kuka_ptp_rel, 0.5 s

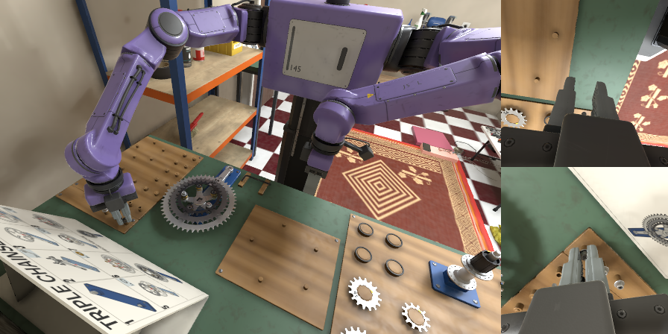R joints 94 24 40 49 -33 -68 -25, 634 -322 30, 0 0 -100, 84 -55 0, 9. L joints 113 35 54 125 -66 -71 13, 373 87 127, 0 0 -100, -100 -1 0, 24. Torso joints 818. Base. Camera 840 99 546, -70 -28 -65, -43 90 8

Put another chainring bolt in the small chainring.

R: PTP_REL {A1 5.92, A2 4.08, A3 2.65, A4 7.40, A5 -3.18, A6 -3.36, A7 -16.32}
R: GRIP(0.0)
L: PTP_REL {A1 0.23, A2 0.13, A3 0.04, A4 0.26, A5 0.11, A6 -0.09, A7 0.12}
SET_torso({t1 -1.1})
